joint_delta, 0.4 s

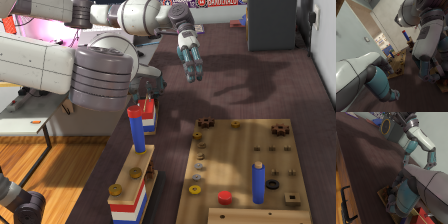R joints 102 17 -103 114 30 -73 84, 578 189 32, 5 2 -100, 89 45 6, 13, tips 24 34 133, 26 79 135, 9 55 84. L joints 73 54 -52 90 123 -58 -70, 725 207 99, 8 -42 -90, -15 89 -43, 60, tips 21 -18 153, 30 -98 154, 6 -99 154. Torso joints 453. Base. Camera 666 -1069 634, -2 89 -46, 100 -2 -10

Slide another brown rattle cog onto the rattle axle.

R550509536534567472486509t500492500i499509500m500499505 L500500500500500500500499t500500500i500500500m500501500 B500500500
